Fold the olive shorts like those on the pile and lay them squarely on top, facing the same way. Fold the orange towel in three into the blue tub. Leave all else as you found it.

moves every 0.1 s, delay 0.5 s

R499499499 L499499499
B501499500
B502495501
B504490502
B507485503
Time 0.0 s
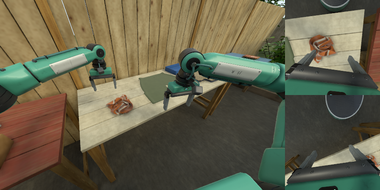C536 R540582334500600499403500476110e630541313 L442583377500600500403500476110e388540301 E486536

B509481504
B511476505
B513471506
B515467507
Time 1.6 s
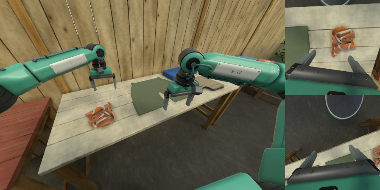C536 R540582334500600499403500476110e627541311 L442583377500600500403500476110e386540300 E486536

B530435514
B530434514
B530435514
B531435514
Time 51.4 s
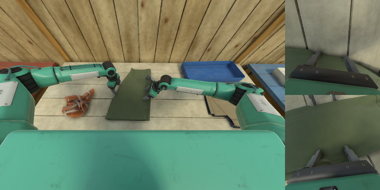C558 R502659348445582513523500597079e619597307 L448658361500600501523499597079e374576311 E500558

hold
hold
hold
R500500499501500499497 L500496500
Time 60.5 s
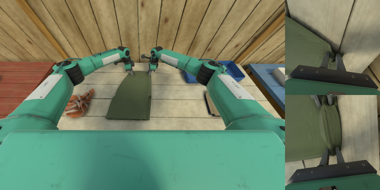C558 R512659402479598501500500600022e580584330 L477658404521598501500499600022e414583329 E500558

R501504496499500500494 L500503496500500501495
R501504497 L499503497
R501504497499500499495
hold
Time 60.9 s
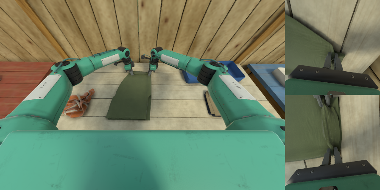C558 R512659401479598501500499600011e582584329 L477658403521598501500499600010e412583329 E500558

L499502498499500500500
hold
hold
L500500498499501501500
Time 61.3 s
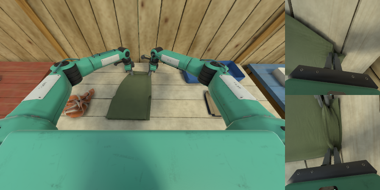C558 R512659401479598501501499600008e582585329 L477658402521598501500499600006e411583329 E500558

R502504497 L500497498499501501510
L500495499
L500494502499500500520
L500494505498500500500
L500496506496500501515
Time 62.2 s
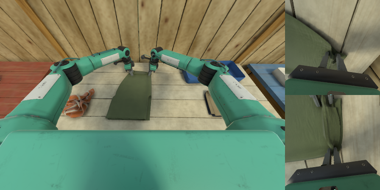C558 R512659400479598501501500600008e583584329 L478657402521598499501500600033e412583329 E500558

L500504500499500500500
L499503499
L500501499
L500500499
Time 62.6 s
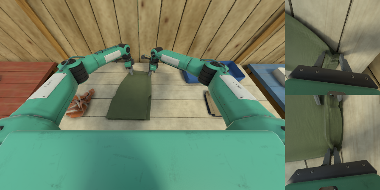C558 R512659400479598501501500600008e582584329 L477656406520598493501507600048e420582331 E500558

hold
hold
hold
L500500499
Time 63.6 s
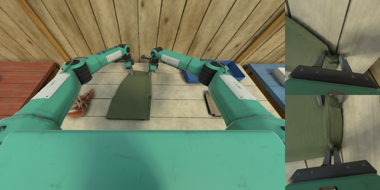C558 R512659400479598501501499600008e583584329 L477658407520597491501509600048e423583331 E500558

L500503498
hold
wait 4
L501503497499500500495
L501503496498500500500
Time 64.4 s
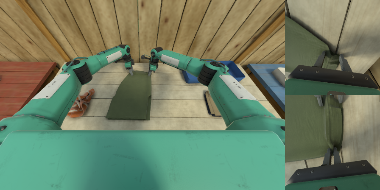C558 R512659401479598501501499600008e582584329 L477659407520598492501508600047e423584331 E500558

L500502496498500500495
L500503495498500500500
L500503495498500500495
L500502494498500500500
L500503494498500500495
L500503495498500501500
L499503495498500501494
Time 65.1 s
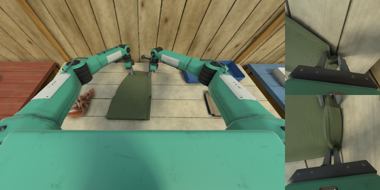C558 R512659400479598501501500600008e582584329 L477659406521597491501509600038e423584331 E500558

L500503495498500500500
L500503495498500500494
L499503495
L499503495498500501493
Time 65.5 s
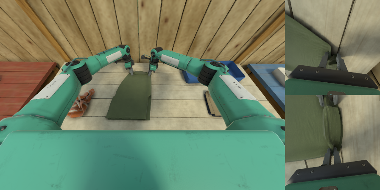C558 R512659400479598501501500600008e582584329 L477659405521597489501511599029e423584331 E500558

L500503494
L500503494498501500495
L499503494
L499503495499500501495
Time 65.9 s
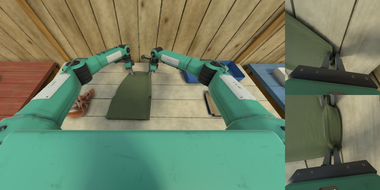C558 R512659400479598501501499600008e582584329 L477659404521597487500513599018e423584331 E500558

L499503496499500501495
hold
hold
hold
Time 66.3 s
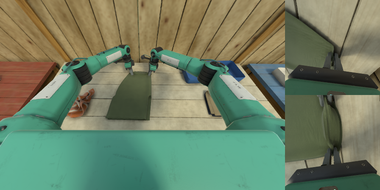C558 R512659400479598501501499600008e582584329 L477658403521597485501515599010e422584331 E500558

hold
hold
hold
R501500497 L500499497502500501500
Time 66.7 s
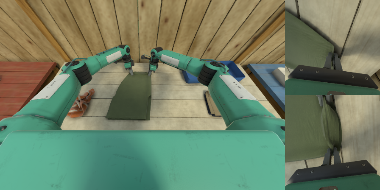C558 R512659400479598501501500600008e582584329 L477658402521596484501516599008e422584331 E500558

R501495496 L500495496504500501500
R501491495 L499490496505500500500
R501487495 L499485495506500500500
R501484494 L500483494506500500500
R501482493 L500483493506500500500
R500481493 L500482492506500500500
R500480492 L500481490505500500500
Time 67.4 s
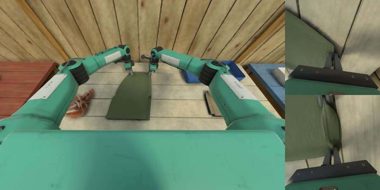C558 R512658399479598500501500600008e583584329 L477657401520597488500513599008e419584330 E500558

R500479490 L500479488e488488499
R500479487 L500478486
R501478485 L500477484
R500477483 L500477482
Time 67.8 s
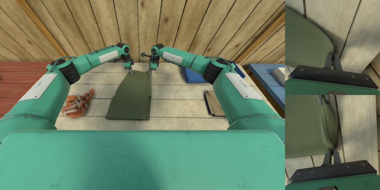C558 R512651397479598500501500600008e587581329 L477650399521598497500503600008e410581328 E500558

R500476481 L500477480
R500476478 L500476478
R500476477 L500476477
R500477476 L500477476
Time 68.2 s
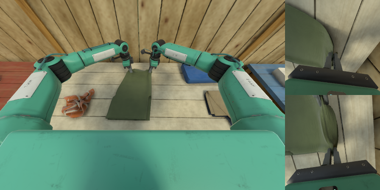C558 R512643393479598500501500600008e591577328 L477641393520598500500500600008e402576327 E500558

R500478475 L500478475
R500478473 L500477475e489488496
R500479474 L500478476
R500479474 L500480475
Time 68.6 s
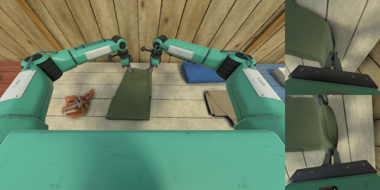C558 R512632384479598500501500600008e598572327 L477631385520598500500500600008e395572325 E500558

R500481475 L500481476
R500483476 L500482478
R500485479 L501485480
R500487483 L501487483
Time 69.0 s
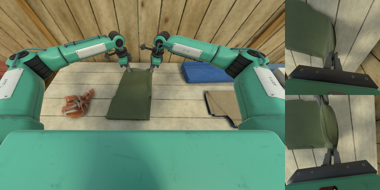C558 R512623373479598500501500600008e604568325 L477621374520598500500500600008e389567323 E500558

R500492490 L500492490
R500497496 L500497496
hold
R501499499
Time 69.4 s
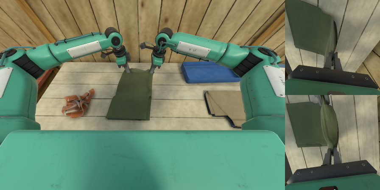C558 R512615363479598500501500600008e609565324 L477614364520598500500500600008e384564320 E500558

hold
hold
hold
L501499499
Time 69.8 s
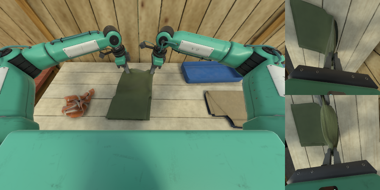C558 R512612359479598499501501600008e610563323 L477611361520598500500500600008e383563320 E500558

hold
R501499498
hold
hold
hold
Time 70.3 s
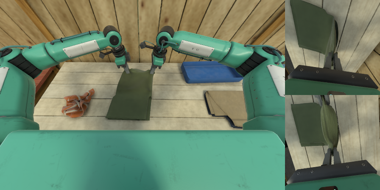C558 R512612359479598499501501600008e610563323 L477611361520598500500500600008e383563319 E500558

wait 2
R500493493 L500493493
R500488488 L500488487
R499484484 L500484483
R499482482 L500483482
R500481481 L500481481
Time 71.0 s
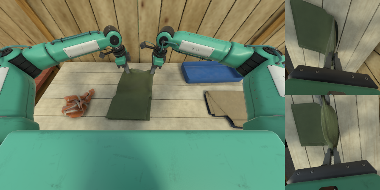C558 R513612359479598499501501600008e610563323 L477611361520598500500500600008e383563320 E500558

R500480481 L500479481
R499477480501499500500 L500477481e496486498
R499475480e502485499 L500475480e498489499
R500474480 L500474480e497487497
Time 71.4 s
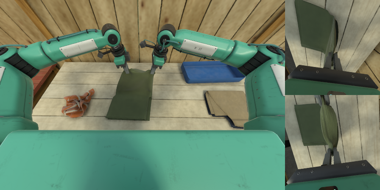C558 R512608355479598499501501600008e612561322 L477607357520598500500500600008e381561319 E500558

R500472482 L500473481
R500471483 L500471483
R500471484 L501470485500500499500
R500470486 L501470486
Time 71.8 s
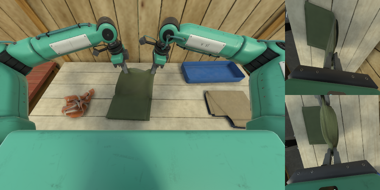C558 R512599347479598500500500600008e613557321 L477598349520598500500500600008e379556317 E500558

R500470487 L500469487
R500469488 L500469488
R500469488 L500469488
R500469489e498481499 L501469489e503482499
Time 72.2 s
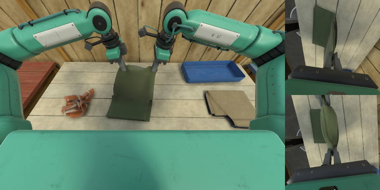C558 R512587339480598500500500600008e614550321 L477586341520598500500500600008e378549316 E500558

R500469490 L501469490
R500470491 L500469491
R500471492 L500470492
R500472493 L500471494
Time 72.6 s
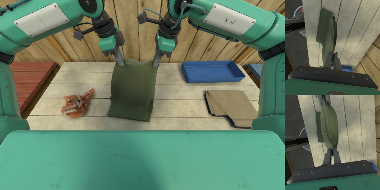C558 R512574334480598500500500600008e613543321 L477573335521598500500500600008e378543316 E500558

R500473494 L500473494
R500475495 L501475495
R500477496 L501477496
R501480497 L500479498
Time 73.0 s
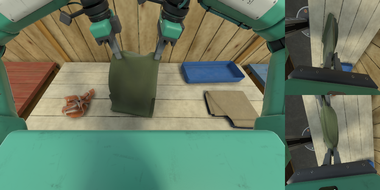C558 R512561330480598500500500600008e612535320 L477560331521598500500500600008e379536315 E500558

R500482498 L500482498e502490498
R500489498 L500489498
hold
hold
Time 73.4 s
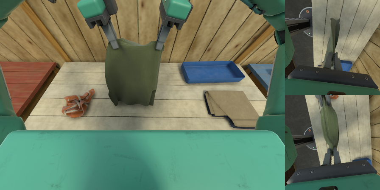C558 R512549328480598500500500600008e610529319 L477549329521598500500500600008e381531315 E500558

hold
hold
hold
B500498500
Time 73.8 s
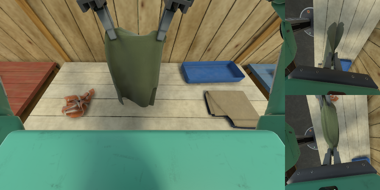C558 R512542327480598500500500600008e608525319 L477541329521598500500500600008e382526314 E500558

B498494500
B497488500
B495482500
B494476500
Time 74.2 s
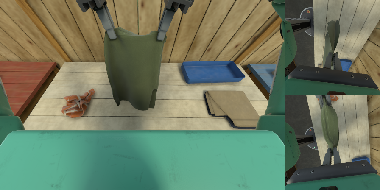C558 R512542327480598500500500600008e609525319 L477541329521598500500500600008e382526314 E500558

B492470500
B491465500
B490460500
B489455499
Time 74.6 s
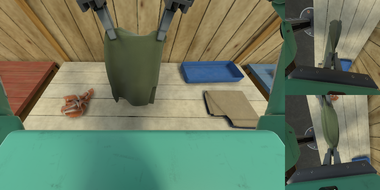C558 R512542327480598500500500600008e610525319 L477542329521598500500500600008e383526314 E500558

B487451499
B486447500
B485443500
B484439499
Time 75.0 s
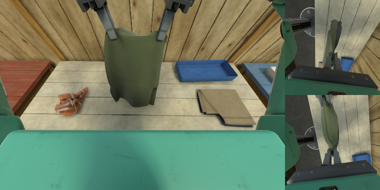C558 R512542327480598500500500600008e609525319 L477541329521598500500500600008e383526314 E500558

B484437499
B484435500
B483433500
B482432500
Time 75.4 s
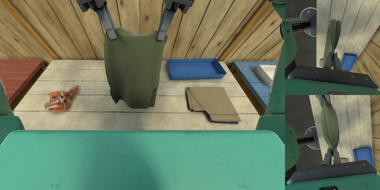C558 R512542327480598500500500600008e609525319 L477541329521598500500500600008e383526314 E500558

B482431499
B482430499
B482431499
B482432499
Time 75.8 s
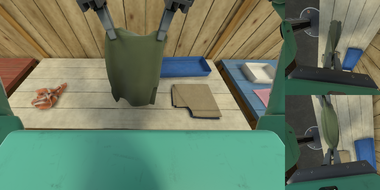C558 R512542327480598500500500600008e609525319 L477541329521598500500500600008e382526314 E500558

L500499499 B483434500
B484435500
B484437500
B485441500
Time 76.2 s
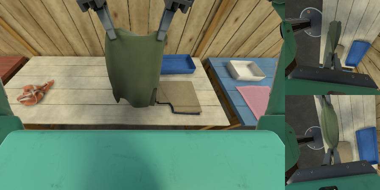C558 R512542327480598500500500600008e609525319 L477541329521598500500500600008e382526314 E500558

B486444499
B487449499
B487452500
B489457500
